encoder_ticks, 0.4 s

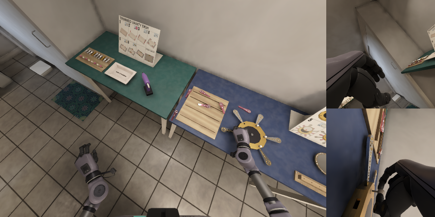R joints -30 41 85 -86 -23 75, 386 -543 36, 43 -75 -51, 90 40 17, 1, tips 16 34 108, 22 56 109, 5 45 62, -12 43 56, -28 40 51. L joints -55 24 117 -96 -52 125, 261 400 144, 63 44 -64, -53 -37 -77, 34, tips 15 -22 125, 23 -72 125, 5 -72 125, -11 -40 66, -27 -38 59. Torso joints 634. Base. Head 0 66. Camera 220 0 786, 41 0 -91, 0 -100 0
1708,2514,3018,1068,1790,2898,1,16,34,108,22,56,109,5,45,62,-12,43,56,-28,40,51,1425,2319,3383,960,1457,3470,34,15,-22,125,23,-72,125,5,-72,125,-11,-40,66,-27,-38,59,634,0,0,2048,2049,2798

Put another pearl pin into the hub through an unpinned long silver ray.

1712,2511,3010,1053,1792,2911,0,18,41,106,22,49,105,5,45,62,-12,42,56,-27,40,51,1425,2319,3383,960,1457,3470,35,15,-22,125,23,-72,125,5,-72,125,-11,-40,66,-27,-38,58,634,0,0,2048,2048,2798
